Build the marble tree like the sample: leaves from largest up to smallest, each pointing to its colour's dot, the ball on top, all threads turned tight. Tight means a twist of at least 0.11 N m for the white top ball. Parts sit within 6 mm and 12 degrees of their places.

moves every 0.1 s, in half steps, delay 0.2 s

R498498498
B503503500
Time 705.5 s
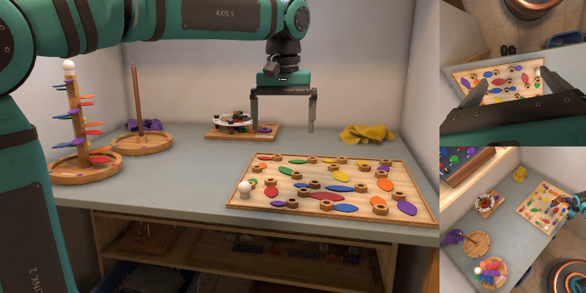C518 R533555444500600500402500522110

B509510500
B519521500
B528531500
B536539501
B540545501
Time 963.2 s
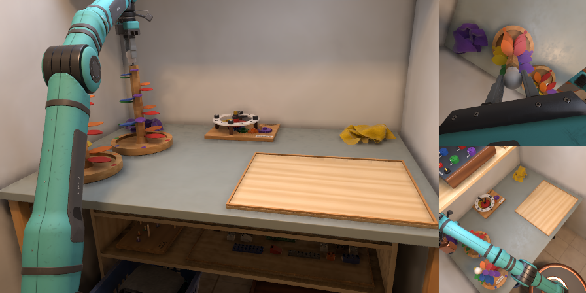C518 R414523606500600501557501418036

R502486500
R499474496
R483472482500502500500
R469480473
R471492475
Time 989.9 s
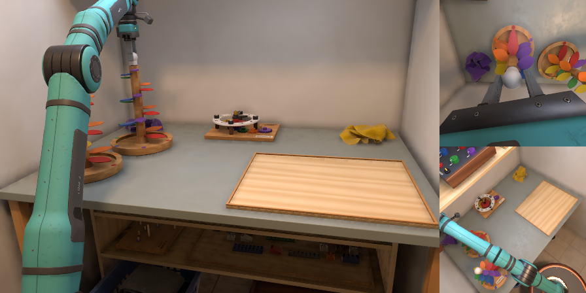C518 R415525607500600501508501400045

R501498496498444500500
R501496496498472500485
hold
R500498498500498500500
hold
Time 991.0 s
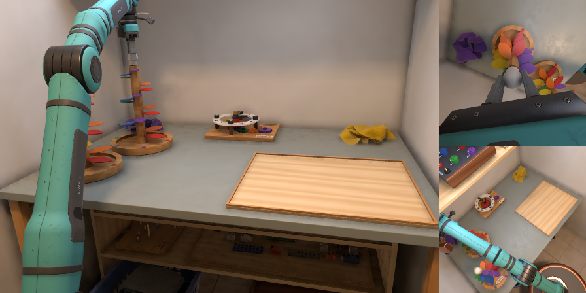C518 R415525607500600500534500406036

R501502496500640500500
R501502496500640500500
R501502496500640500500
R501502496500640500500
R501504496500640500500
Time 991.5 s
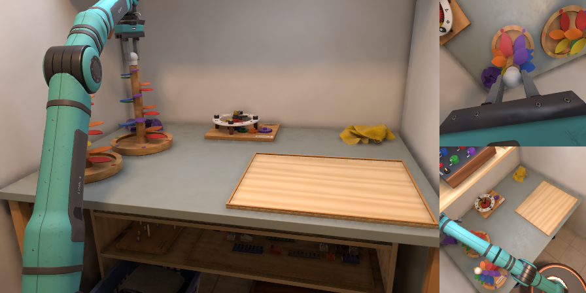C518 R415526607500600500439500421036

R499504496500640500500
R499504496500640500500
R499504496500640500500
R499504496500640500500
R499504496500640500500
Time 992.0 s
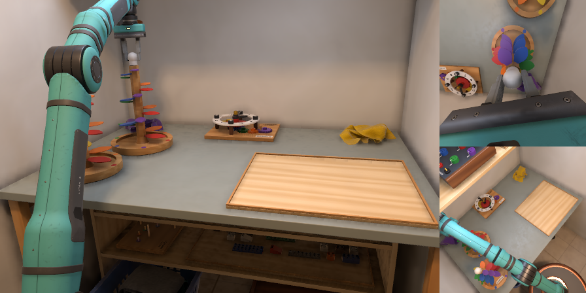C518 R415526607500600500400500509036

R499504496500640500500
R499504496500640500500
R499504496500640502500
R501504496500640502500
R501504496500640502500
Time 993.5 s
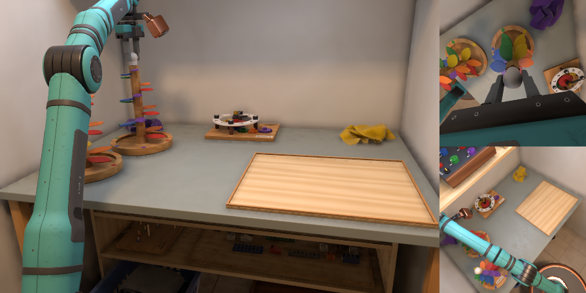C518 R415526607500600500547500588046

R501496496500482500500
R501494496500442500500
R501494496500400500500
R501494496500374500500
R500496498500364500500
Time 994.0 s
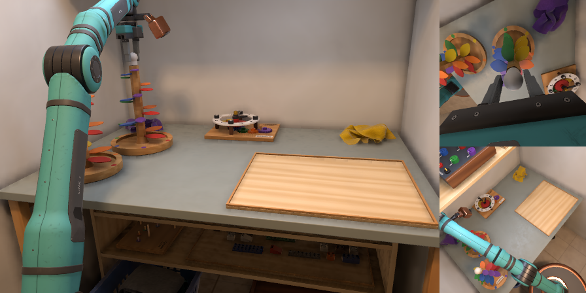C518 R415526607499600500532501595045

R500496498502362500500
R500498498502360500500
R501496496502362500500
R501496496502362500500
R500498498500362500500
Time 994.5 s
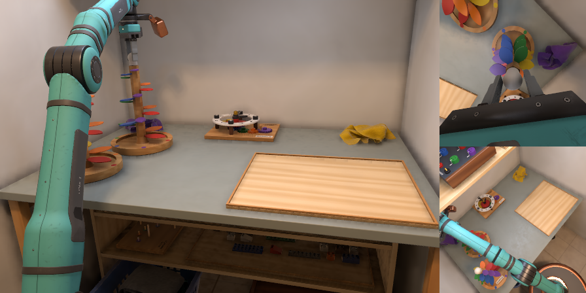C518 R415526607500600499439500579045

R500498498500362500500
R500498498500362500500
R503498497500362500500
R503496497500360502500
R503496497500360502500
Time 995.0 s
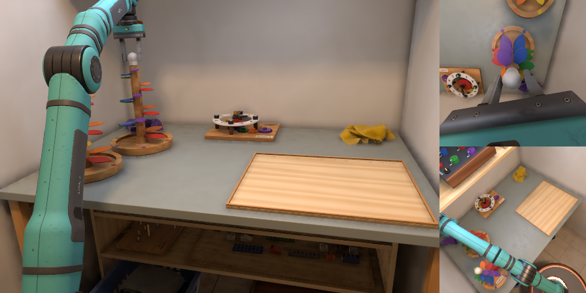C518 R415526607501600499400501491045

R500496498500362502500
R500498498500362500500
R500498498500362500500
R500498498500362500500
R500498498500362502500
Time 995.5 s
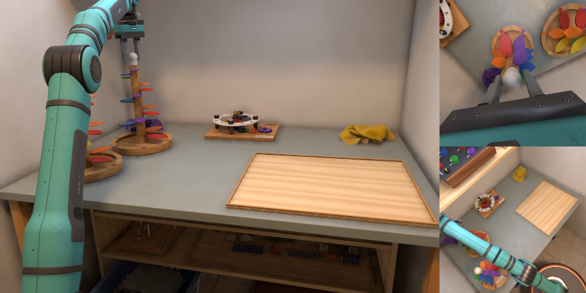C518 R415526607501600500454500411045

R501496496500372502500
R501496496500388500500
R501496496500418500500
R500498498500450500500
R500498498500476500485
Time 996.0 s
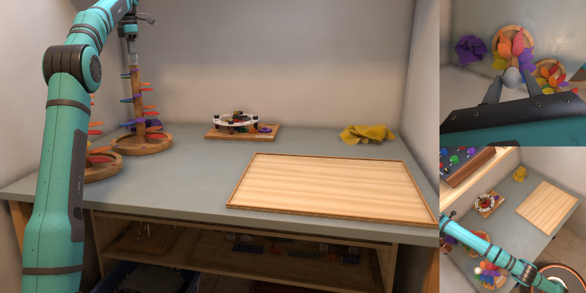C518 R415526607500600501543501410045

hold
hold
hold
R501498496500526500500
R501500496500568500500
R501502496500610500500
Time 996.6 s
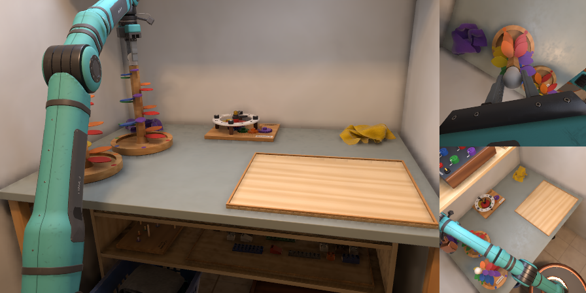C518 R415526607500600501557501418036

R501502496500634500500
R501502496500642500500
R501502496500644500500
R501502496500644500500
R501502496500644502500
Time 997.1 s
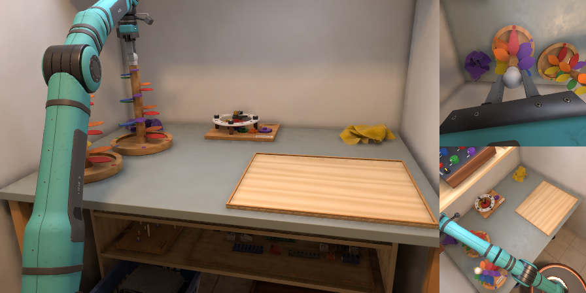C518 R415526607500600501490501400036

R501502496500644502500
R501502496500644502500
R499502496500644500500
R499502496500642500500
R499502496500642500500
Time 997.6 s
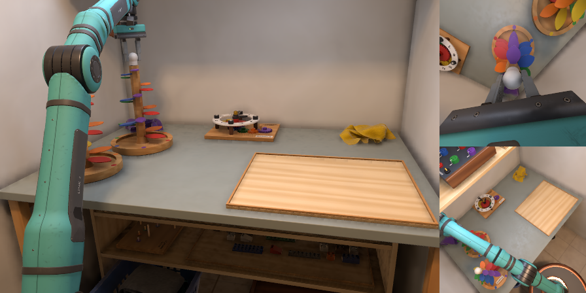C518 R415526607500600500409500458036

R499502496500644502500
R499502496500644502500
R499504496500644502500
R499504496500644500500
R499504496500644500500
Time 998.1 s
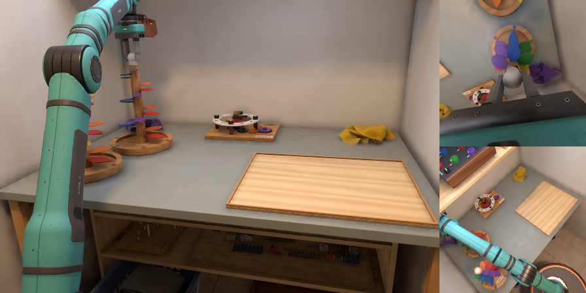C518 R415526607500600500417500556036

R498504498500632500500
R500504498500614500500
R500502498500592500500
R501502496500576500500
R499502496500564500500
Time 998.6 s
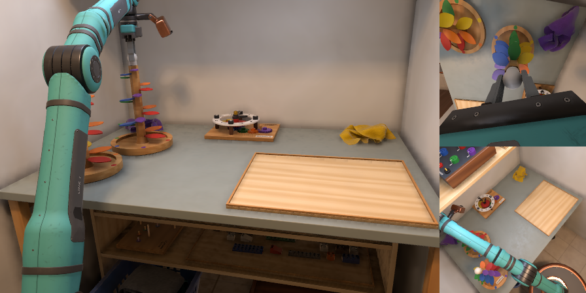C518 R415526607500600500499500600036

R498502498500554500500
R498502498500540500500
hold
hold
hold
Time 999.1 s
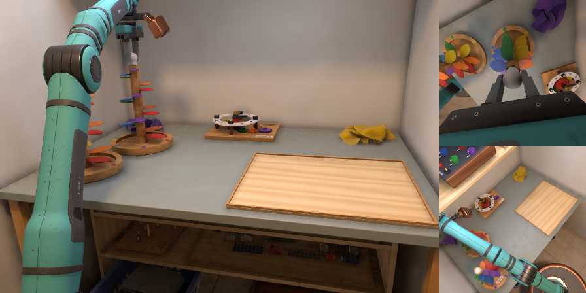C518 R415526607500600500543500590036

hold
R501502496500504502524
hold
hold
hold
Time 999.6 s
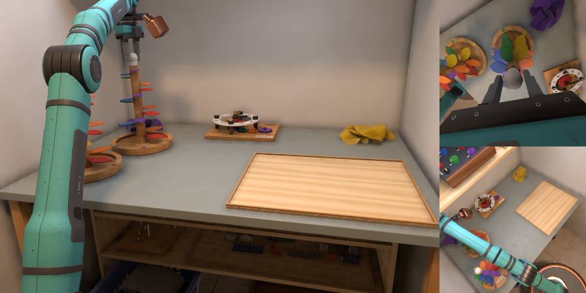C518 R415526607500600500546500589055

R512496490500500500500
R533496480500498500500
R563494463
R590494444500498500500
R608492419
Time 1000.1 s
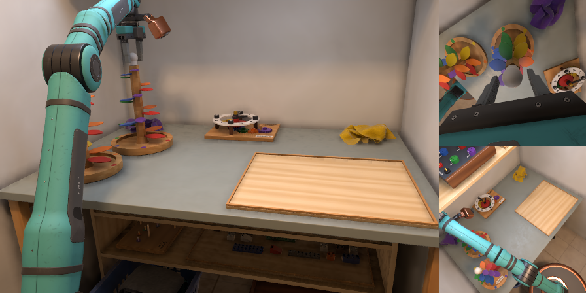C518 R418527606500600500547500588060

R612494397
R607492376
R597492363
R585492361
R576492367
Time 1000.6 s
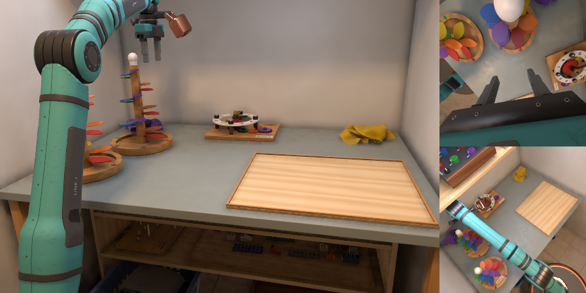C518 R439526587499600500546500589060

R564494385
R552494409
R538496437
R525496462
R512496480
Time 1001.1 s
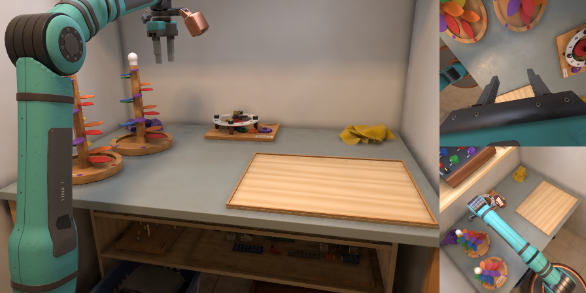C518 R454525563499600500546500589060

hold
hold
hold
hold
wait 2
R496498499
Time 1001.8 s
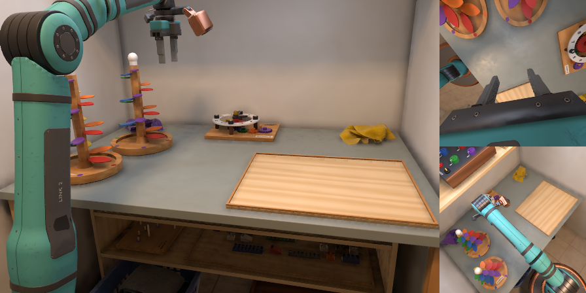C518 R456525560500600500546500589060

hold
hold
hold
hold
hold
hold
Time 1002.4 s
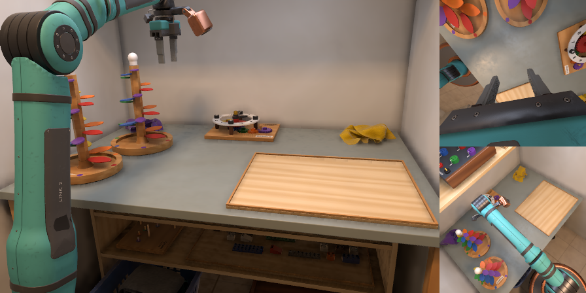C518 R456525560500600500546500589060

hold
hold
hold
hold
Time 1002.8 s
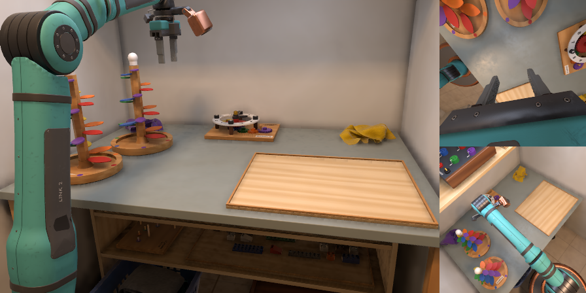C518 R456525560500600500546500589060

R498498498
done
